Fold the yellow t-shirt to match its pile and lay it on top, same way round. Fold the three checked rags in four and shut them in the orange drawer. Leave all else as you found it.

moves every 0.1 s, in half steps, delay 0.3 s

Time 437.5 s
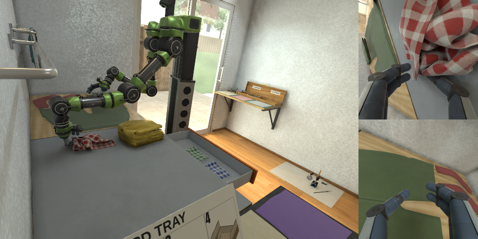C521 R341600598424557470440453564032t500475646i512524647m488524647e443594662 L369628480497573568503568427029t500524646i512477646m488477646e433566513

Lt500494499i500504500m500504500
Lt500495500i500504500m500504500
Lt500496500i500504500m500504500
Lt500496500i500504500m500504500
Lt500495500i500504500m500504500
Li500504500m500504500
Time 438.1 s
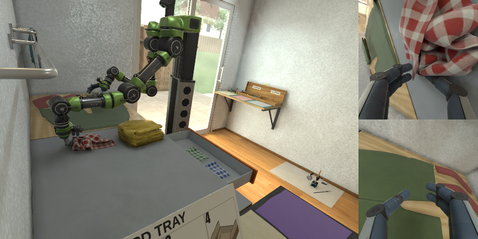C521 R341600598424557470440453564032t500475646i512524647m488524647e443594662 L369628480497573568503568427020t500518645i512481646m488481646e433566513

Lt500496500i500504500m500504500
Lt500495500i500504500m500504500
Li500505500m500504500
Lt500495500i500505500m500504500
Lt500495500i500505500m500504500
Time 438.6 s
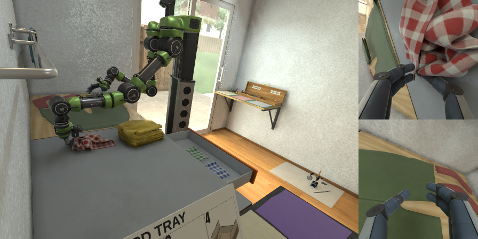C521 R341600598424557470440453564032t500475646i512524647m488524647e443594662 L369628480497573568503568427010t500513645i512486646m488486646e433566513

Lt500495500i500505500m500504500
Lt500495500i500505500m500505500
Lt500494500i500506500m500505500
Lt500498499i500507499m500506500
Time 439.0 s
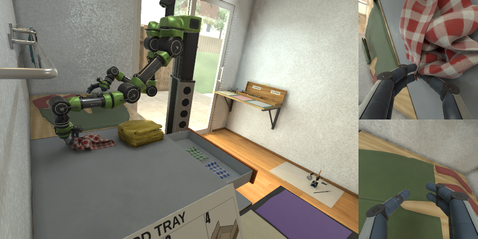C521 R341600598424557470440453564032t500475646i512524647m488524647e443594662 L369628480497573568503568427001t500509646i512490647m488490647e433566513

Li500509498m500507499
Li500505498m500508499
Lt500488495i500508496m500507497
Lt500476488i500517491m500514492
Lt500466479i500525486m500522486
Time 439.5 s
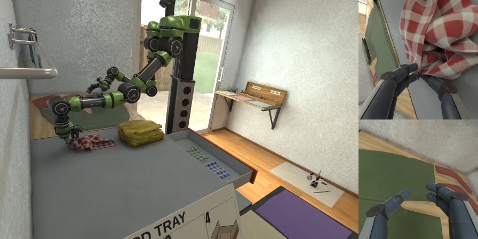C521 R341600598424557470440453564032t500475646i512524647m488524647e443594662 L369628480497573568503568427000t500510647i512492648m488494648e433566513

Lt500465477i500528484m500525485
hold
hold
hold
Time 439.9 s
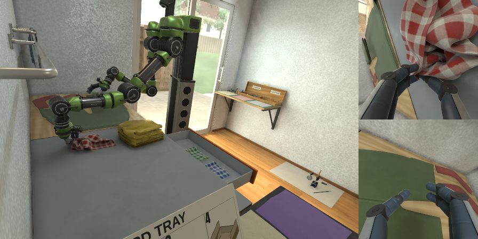C521 R341600598424557470440453564032t500475646i512524647m488524647e443594662 L369628480497573568503568427000t500507646i512493647m488495647e433566513

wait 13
L494492501503500499500
L487488501506498499500
L482484503507498500500
L481484504507498500500
hold
hold
hold
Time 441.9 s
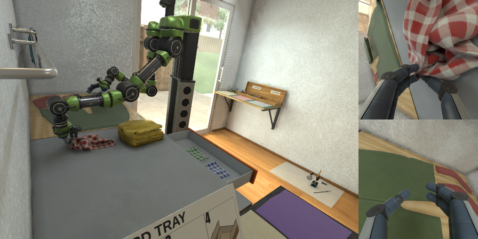C521 R341600598424557470440453564032t500475646i512524647m488524647e443594662 L367627480497571570504570429000t500507646i512493647m488495647e431563511

hold
L501496503
R502488501e498490499 L501486503e498484496
R502472501e498474499 L501470503e498468496
R502454501e497456498 L502452501e498452496
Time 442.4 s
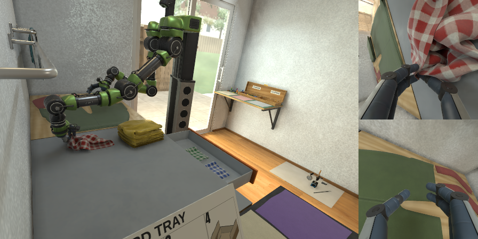C521 R341600598424557470440453564032t500475646i512524647m488524647e443594662 L365626480496570571504571430000t500507646i512493647m488495647e430562511

R501446503e497448498 L503444502e498444496
R501446503e498446499 L503446502e498440496
R501458503e498456499 L503458502e498450496
hold
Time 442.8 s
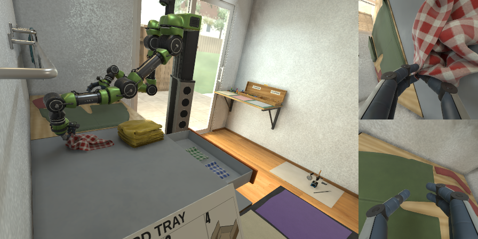C521 R341595597424557470440453564032t500475646i512524647m488524647e443588662 L365621480496570571504572430000t500507646i512493647m488495647e430556511

hold
L501496503
hold
hold
